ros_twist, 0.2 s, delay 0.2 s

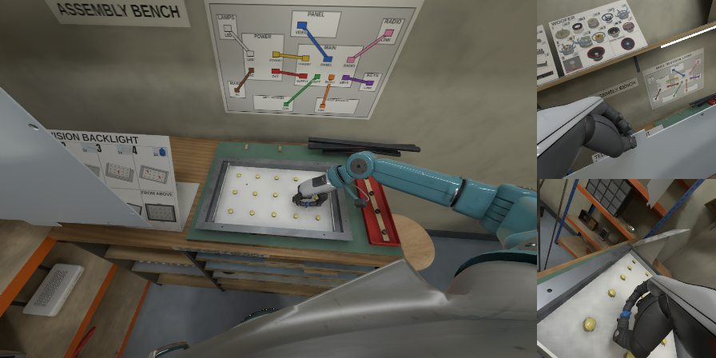R 395 -257 40, 2 6 -100, 42 91 6, 3, tips 18 33 106, 20 57 108, 7 46 62. L 432 337 561, -1 -42 -91, -93 34 -15, 0, tips 14 -42 124, 20 -53 125, 4 -54 124. Base. Head -20 52. Camera 115 -25 612, 58 -21 -79, -34 -94 0

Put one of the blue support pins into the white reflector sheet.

right_twist: {linear: {x: 0.001, y: 0.000, z: -0.025}, angular: {x: 0.00, y: 0.00, z: 0.00}}
right_gripper: {position: 0.000}
right_thumb: {thumb_x: 0.000, thumb_y: 0.000, thumb_z: 0.000}
right_index: {index_x: 0.000, index_y: 0.000, index_z: 0.000}
right_middle: {middle_x: 0.000, middle_y: 0.000, middle_z: 0.000}
left_twist: {linear: {x: 0.000, y: 0.000, z: 0.000}, angular: {x: 0.00, y: 0.00, z: 0.00}}
left_gripper: {position: 0.000}
left_thumb: {thumb_x: 0.000, thumb_y: 0.000, thumb_z: 0.000}
left_index: {index_x: 0.000, index_y: 0.000, index_z: 0.000}
left_middle: {middle_x: 0.000, middle_y: 0.000, middle_z: 0.000}
cmd_vel: {linear: {x: 0.000, y: 0.000}, angular: {z: 0.00}}
head: {pan: 0.00, tilt: 0.00}
